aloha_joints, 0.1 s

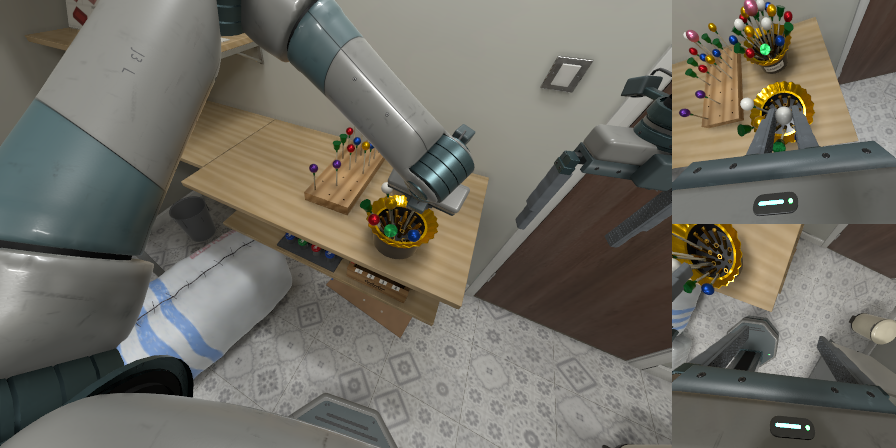R joints 123 53 -108 118 111 -89 62, 504 -282 326, 0 0 -100, 0 -100 0, 128. L joints 120 5 -119 120 63 -67 107, 595 -47 251, 64 -6 -77, -24 -96 -12, 30. Torso joints 771. Base. Camera 131 20 644, 64 19 -75, 28 -96 0
[2.096, 0.094, -2.080, 2.098, 1.098, -1.171, 1.874, 0.23, 2.149, 0.927, -1.889, 2.065, 1.936, -1.545, 1.080, 1.00, 0.771, 0.000, 0.000, 0.000]

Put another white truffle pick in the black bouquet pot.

[2.070, 0.092, -2.095, 2.093, 1.066, -1.172, 1.886, 0.22, 2.149, 0.926, -1.889, 2.065, 1.936, -1.545, 1.080, 1.00, 0.771, 0.000, 0.000, 0.000]
